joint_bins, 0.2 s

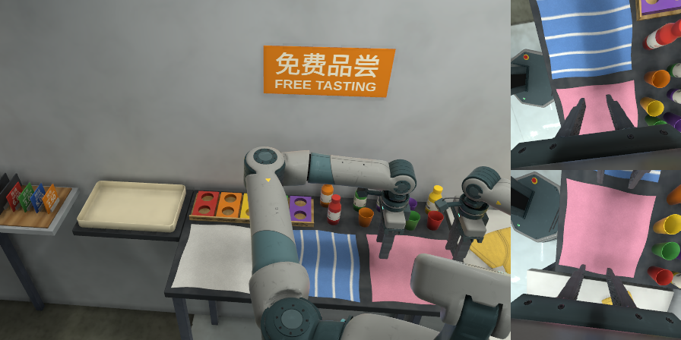R joints 91 18 -90 88 -89 91 -40, 635 -31 86, -1 0 -100, 94 35 -1, 50. L joints 95 35 -95 107 94 -87 2, 579 154 88, 0 0 -100, 94 34 0, 50. Torso joints 618. Base. Camera -347 101 1076, 70 34 -63, 43 -90 -1

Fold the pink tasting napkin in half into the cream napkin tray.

124 127 123 126 124 121 128 99 124 127 123 127 122 134 129 99 129 128 128 128
